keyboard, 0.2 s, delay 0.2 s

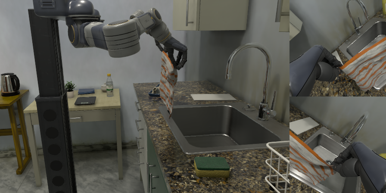R 137 157 1041, 3 98 20, 98 -7 21, 0, tips 15 44 124, 22 51 126, 5 47 124, -12 47 121, -28 49 110. L 104 122 1325, 16 98 -12, -98 17 11, 0, tips 14 -45 122, 22 -52 126, 2 -49 127, -13 -46 122, -27 -49 109. Base. Camera 1334, 0 27 96, 100 1 0

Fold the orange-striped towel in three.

R> d3 r7 s3 k2 e2 L> d2 f3 q4
